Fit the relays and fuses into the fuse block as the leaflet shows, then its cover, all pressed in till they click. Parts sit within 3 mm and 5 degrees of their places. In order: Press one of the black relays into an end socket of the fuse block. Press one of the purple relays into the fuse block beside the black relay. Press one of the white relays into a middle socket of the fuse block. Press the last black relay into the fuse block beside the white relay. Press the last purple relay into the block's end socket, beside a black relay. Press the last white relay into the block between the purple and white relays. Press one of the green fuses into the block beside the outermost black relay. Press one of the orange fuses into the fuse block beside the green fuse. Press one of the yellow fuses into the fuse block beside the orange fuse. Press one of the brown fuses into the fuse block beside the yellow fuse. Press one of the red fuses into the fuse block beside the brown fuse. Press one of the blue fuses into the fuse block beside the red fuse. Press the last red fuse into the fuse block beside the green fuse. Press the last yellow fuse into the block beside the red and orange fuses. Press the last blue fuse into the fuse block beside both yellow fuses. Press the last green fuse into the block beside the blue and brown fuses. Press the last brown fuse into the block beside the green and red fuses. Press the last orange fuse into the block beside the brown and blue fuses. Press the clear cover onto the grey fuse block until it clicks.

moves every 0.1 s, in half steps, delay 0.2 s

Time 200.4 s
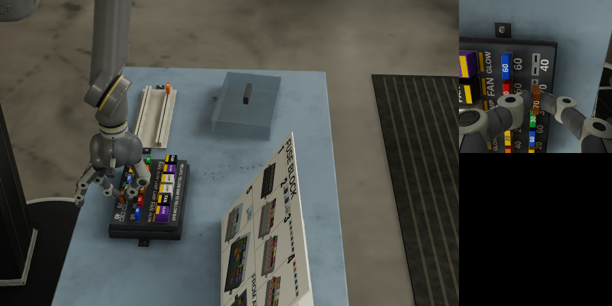C539 R441770546500600499400500506002t500487675i530594676m500512677r470602674e440623607

R500508500
R500510500
R500510500
hold
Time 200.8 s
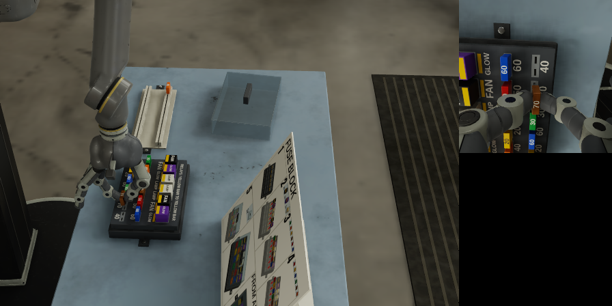C539 R441772546500600499400500506002t500487675i530594676m500512677r470602674e440625607

hold
R500508500
R500514500
R500518500
R498520501501500502500
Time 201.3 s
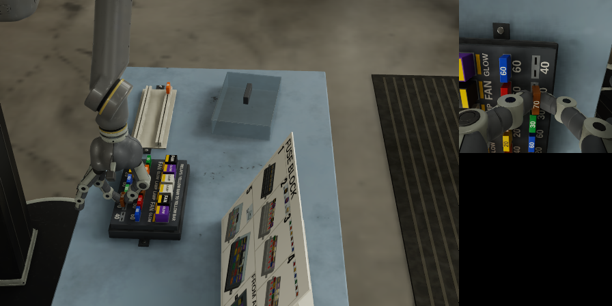C539 R441773546500600499400500506002t500487675i530594676m500512677r470602674e440626606

R499524503
R499528503
R498526501
hold
